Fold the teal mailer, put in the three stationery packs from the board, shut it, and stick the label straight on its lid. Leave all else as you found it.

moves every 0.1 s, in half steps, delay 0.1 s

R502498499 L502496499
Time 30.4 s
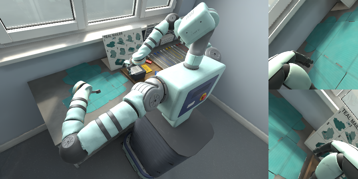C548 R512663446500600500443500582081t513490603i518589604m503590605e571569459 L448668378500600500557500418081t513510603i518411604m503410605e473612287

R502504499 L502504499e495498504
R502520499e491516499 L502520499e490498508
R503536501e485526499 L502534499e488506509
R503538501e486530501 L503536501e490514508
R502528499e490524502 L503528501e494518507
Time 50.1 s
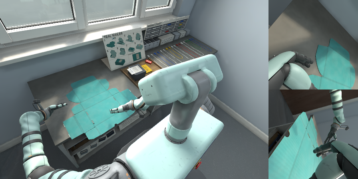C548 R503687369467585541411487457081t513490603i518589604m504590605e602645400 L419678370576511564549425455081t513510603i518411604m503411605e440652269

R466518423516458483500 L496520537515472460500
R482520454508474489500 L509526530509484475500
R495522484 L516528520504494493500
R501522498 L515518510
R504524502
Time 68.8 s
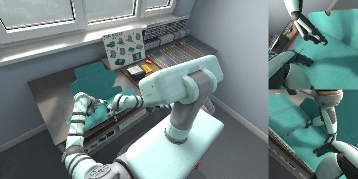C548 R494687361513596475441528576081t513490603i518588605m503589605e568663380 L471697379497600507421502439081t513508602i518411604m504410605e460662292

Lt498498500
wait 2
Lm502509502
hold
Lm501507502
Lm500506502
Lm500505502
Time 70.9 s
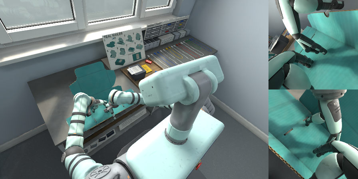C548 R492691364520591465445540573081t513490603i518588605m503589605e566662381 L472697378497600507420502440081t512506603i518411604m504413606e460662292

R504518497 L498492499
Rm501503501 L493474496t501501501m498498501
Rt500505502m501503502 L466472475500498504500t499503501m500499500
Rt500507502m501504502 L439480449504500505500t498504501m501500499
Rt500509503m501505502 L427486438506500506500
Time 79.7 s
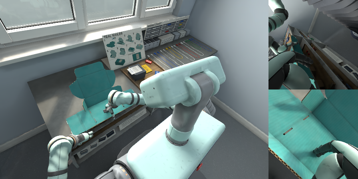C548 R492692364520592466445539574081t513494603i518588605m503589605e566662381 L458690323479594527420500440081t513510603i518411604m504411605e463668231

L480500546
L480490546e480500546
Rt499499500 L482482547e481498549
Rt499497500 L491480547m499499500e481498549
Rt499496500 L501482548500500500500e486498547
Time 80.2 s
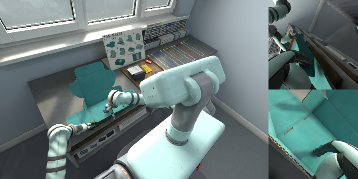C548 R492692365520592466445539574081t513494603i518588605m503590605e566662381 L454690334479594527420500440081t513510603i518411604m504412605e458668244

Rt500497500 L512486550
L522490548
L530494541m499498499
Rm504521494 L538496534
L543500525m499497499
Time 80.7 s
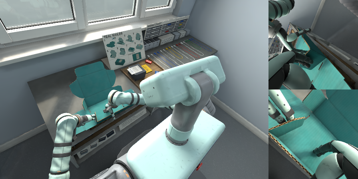C548 R492692365520592466445539574081t513489603i518588605m503590604e566662381 L459686348479594527420499440081t513510603i518411604m503411605e455668256

L542504515i500499500m500498500e521516516
R503516499m503521494 L511500506m500500501
L476496494i500498499
Rm503520495 L463496485
L463498480
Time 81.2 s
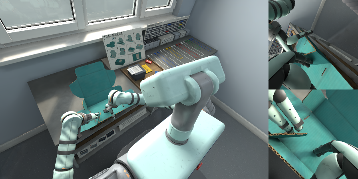C548 R492692365520592466445539574081t513489603i518588605m504590605e565662381 L461686349479594527420500440081t513510603i517412604m503409606e457670259

Rm503520495 L467500473i501499500
L471502469
Rm503520495 L477504467e502500467
L484504466499498497500
Rm503519495 L486498475493486483500
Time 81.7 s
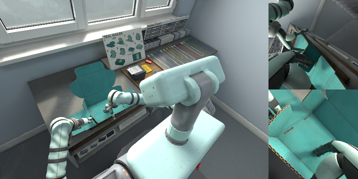C548 R492692365520592466445539574081t513489603i518588605m504590605e565662381 L454687341479594527420500440081t513510603i518410604m503410606e455668251

L488492484487474468500
L490488490487470461500
L490486490487470461500
Rm502519496 L490488488485468460500
L490488488485468460500e495494488
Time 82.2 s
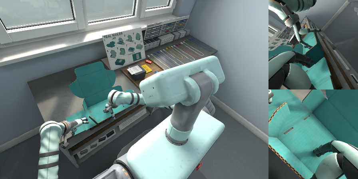C548 R492692365520592466445539574081t513489603i518588605m504590605e565662381 L451685336505599515440515421081t513510603i518410604m503410606e452665246

L489488487487468461500e498494487
L489490487487468461500e498492483
L490488488487470461500e498492483
Rt500501499m503519495 L490490488487470461500e499494481
L491490486485468460500e500494479
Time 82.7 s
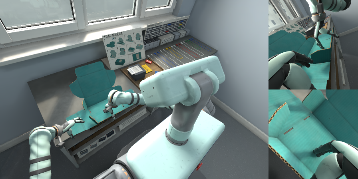C548 R491691365520592467445539574081t513489603i518588605m503590606e565662381 L450682332538592509474520406081t513510603i518410604m503410606e451663242

Rt499500500 L491490486485468460500
Rt500500501 L491490486487470461500
Rt500500501 L490490485487470461500
Rt501500500 L490492485487468461500
L491498486487468461500
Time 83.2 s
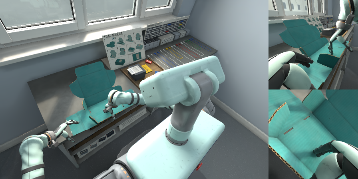C548 R491691365520592467445539574081t512489603i518588605m503590606e565662381 L448679328565575513506511401081t513510603i518410604m503410606e452661236

L493506487487470461500
L493512487487470461500
Rm503519494 L494514486487468461500
L494516486484468462500e524508477
L494516486485470460500e523506478
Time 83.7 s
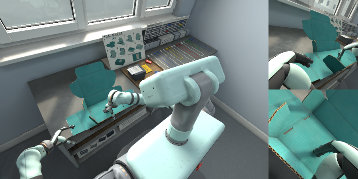C548 R491692365520592466445539574081t513490603i518588605m503590605e565662381 L446681324583547530539488409081t513510603i518410604m503410606e456661228

L494516486487470461500
L494516486486468463500
L496516486487468461500
L496516486487470461500
L496516486487470461500
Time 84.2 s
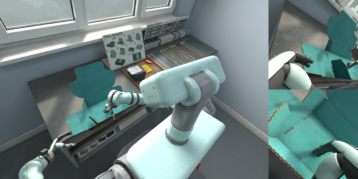C548 R492692365520592466445539574081t513490603i518588605m503590604e565662381 L444685320584519551554459426081t513510603i518410604m503410606e462661221

L497518485487468461500
Rm503519496 L499520486486470463500
L501536494489478474500
L508548502492486485500
Rm503518496 L528532520498494492500
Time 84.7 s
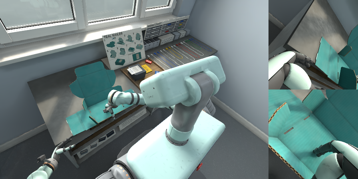C548 R492692365520592466445539574081t513490603i518588605m503590605e565662381 L443690317572502569554436445081t513510603i518410604m503410606e467661215

L541510533
L530500525
hold
hold
hold
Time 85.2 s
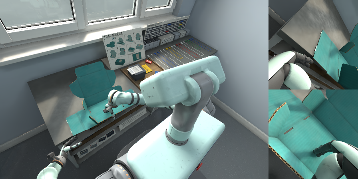C548 R492692365520592466445539574081t513490603i518588605m503590605e565662381 L450695322571500571553433447081t513510603i518410604m503410606e470664217

L501498503
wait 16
Rm504518496
hold
hold
L499496506
L499492511498502499500
L500488509
L502482510500502500500
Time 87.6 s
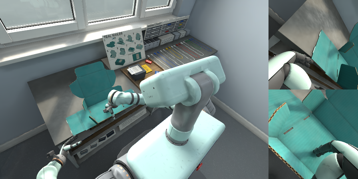C548 R492692365520592467445539574081t513490603i518588605m504590605e565662381 L450694323571500570552433447081t513510603i518410604m503410606e469664218

L502468517500502500500e486496504
Rm503518495 L501460523499504502500e479494509
L499472518e483494507
Li500501500
hold
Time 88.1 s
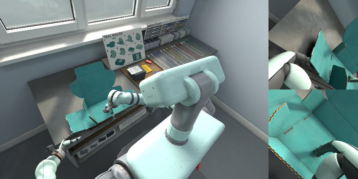C548 R492692365520592467445539574081t513490603i518588605m504589605e565662381 L450687326573501569551433446081t513510603i518410604m503410606e465662219

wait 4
Li500501500
L501498503i500502500
Li500503501
Li500506502
Li500507503
Li500507502
hold
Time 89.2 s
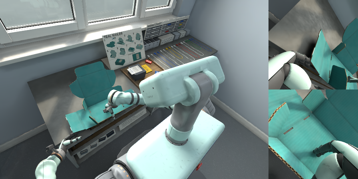C548 R492692365520592466445539574081t513490603i518588605m504590605e565662381 L450687326573501569551433446081t513510603i517415605m503410606e465662219

hold
hold
Li500503500
L500496504t500494501i500503501m500503499
Rm502518496 L505478521500506500500i500499500m500506499
L510456541500510500500
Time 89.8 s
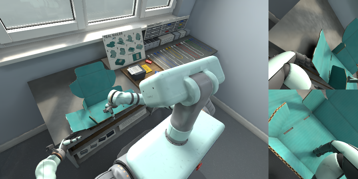C548 R492692365520592466445539574081t513490603i518588605m504590605e565662381 L450686327573501568551433446080t513508604i517418606m503412605e465662219

L517450552500516500500i501498499m501500500
L529454556500520500500t500495501i501502500m500500501
L537468558500524500500t500499500i501501499m500502500
Rm503518496 L539484562500528500500i501501500
L530502566500532500500t500502500m500503500
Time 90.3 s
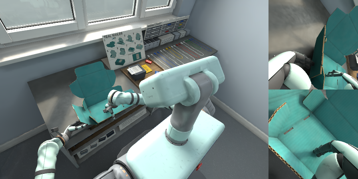C548 R491692365520592467445539574081t513490603i518588605m503590605e565662381 L456676339583501556542433438073t513502605i517418605m503415605e453660230

L518512569500532500500
L497512569500518500500
L478506567
Rt499500500 L470504565500490500500i500499500
L467504562500480500500i500498500
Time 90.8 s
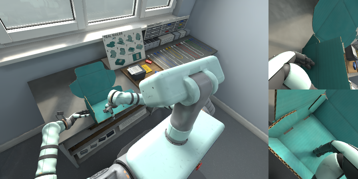C548 R491692365520592467445539574081t513489603i518588605m503589605e565662381 L457678359592500538528433431073t513504605i518419605m503418605e447661254

L468504555501480503500
L470506547503484506500
L469508545502486508500i501499500
L470508543502488508500
L472508544504492505500
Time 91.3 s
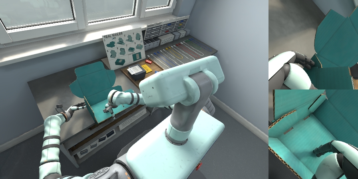C548 R491692365520592467445539574081t512489603i518588605m503589605e565662381 L448680373586503551541436435074t513504605i518417605m503418605e448661265

L474508545503496499500i500501500
L482508542500506491500t500499500
L492506536500516484500t500498500
L502504526502522479500
L507504517505522478500
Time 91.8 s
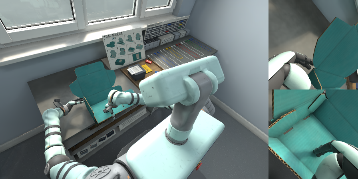C548 R491692365520592467445539574081t512489603i518588605m503589605e565662381 L444682383589494545531435431075t512505604i518418606m503418605e449658282

L506502510503514486500t501498500
hold
Rt501500500
Lt502498501
hold
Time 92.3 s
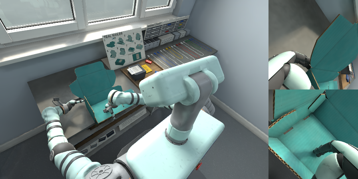C548 R492692365520592467445539574081t513489603i518588605m504589605e565662381 L445682384592485537519434427074t512504604i518418605m503418605e451654293

hold
Rm503519495
Rt499500500
Lt501498500
hold
hold
hold
hold
Rm502519495
Lt501498501
hold
hold
hold
Lt500499500
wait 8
Lt500499500
hold
Lt500499500
Lt500499500
Lt500499500
Lt500500501
hold
hold
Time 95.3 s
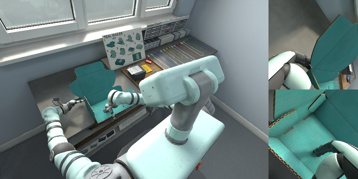C548 R492692365520592466445539574081t512489603i518588605m504590605e565662381 L445682384592485537519434427074t513504605i518418605m503418605e450654293

Lt500499500
Lt500500499
Lt500500499
Rt500508502i500498501m501509499 Lt500500499
R501518503491500495500t500514502i500492501m500495501 L507498495501500503500
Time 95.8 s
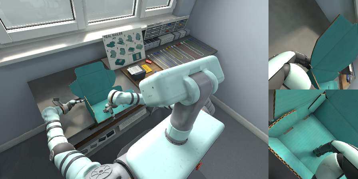C548 R492692365520592466445539574081t512489603i518588605m504590605e565662381 L445682384592485537519434427074t513504604i518418605m503418605e451654293

R496522507489502494500t500512502i500488500m500489500 L514498487502500505500
R496522507488502493500t500503501i500489500m500488500 L518496483502502505500
R497520505t500506501i499500500m500499501 L519496481502502505500
R502516501491500495500t501517501i499498501m500498502 L520496479503500506500
Rt501531500i500492502m500497502 L521494477503500506500
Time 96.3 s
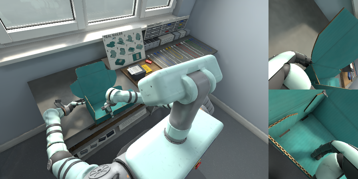C548 R489693368521590463447543573066t512496604i517573606m503577604e564661381 L448682381593489536522436426074t513504604i518417605m504416605e450658285

R507516495t502532498i500489501m501495502 L520494479502502505500
Rt501526496i500487499m501491500 L520496484501502507500
Rt502522494i500487496m500490499 L522496493500498516500m499502500
Rt501509498i500496498m500496500 L523496503497496526500m499503500
Rt500498501i500505500m500501501 L520498509497498526500
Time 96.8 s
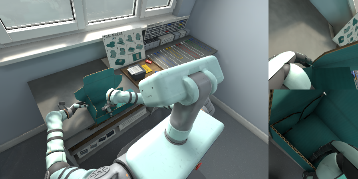C548 R490694366522590462447544572024t513526602i517557605m503567604e564662381 L453681377593500537529440425074t513504604i518417605m504416605e450662276

Rt499484503i500510501m500501501 L519502508499498522500t498501501
Rt499477501i500514500m500508501 L518504505500498521500
Rt500479500m500510502 L514502503500498513500m499502501
Rt500484499i501513500m500512502 L508500502499500506500
Rt500496500i501515500m500514502 Lt498497500i499502500m500503500
